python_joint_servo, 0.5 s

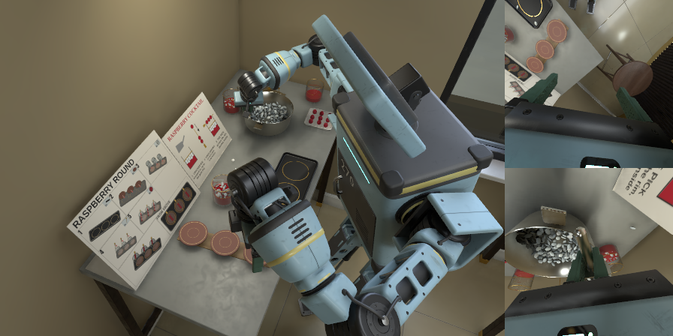R joints 103 99 -103 119 -120 91 -63, 279 -601 985, -5 -44 -90, 100 -9 -1, 15. L joints 115 35 -70 95 104 -116 65, 440 180 1248, 0 0 -100, 1 100 0, 110. Torso joints 500. Base. Camera 542 608 1970, -16 -66 -74, -98 22 1
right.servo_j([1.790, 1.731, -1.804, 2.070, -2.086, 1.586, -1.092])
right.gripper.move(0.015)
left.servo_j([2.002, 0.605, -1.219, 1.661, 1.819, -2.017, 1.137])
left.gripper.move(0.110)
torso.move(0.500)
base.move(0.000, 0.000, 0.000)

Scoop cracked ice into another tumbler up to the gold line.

right.servo_j([1.814, 1.641, -1.740, 1.792, -1.819, 1.498, -1.302])
right.gripper.move(0.000)
left.servo_j([2.002, 0.606, -1.219, 1.663, 1.820, -2.017, 1.138])
